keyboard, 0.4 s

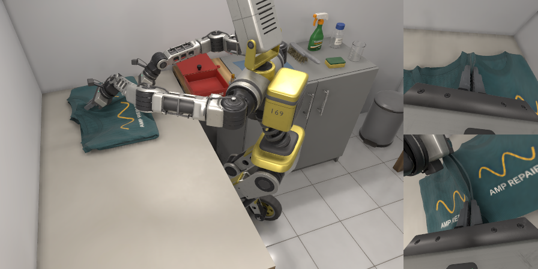R -325 871 1212, -64 73 -23, -16 17 97, 5. L -515 871 1132, -79 62 3, -1 -5 100, 5. Base. Camera 1748, -1 68 73, 100 1 0

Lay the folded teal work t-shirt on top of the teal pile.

R> a3 w9 x5 L> a2 f1 w8 i2 e1 j2 x5
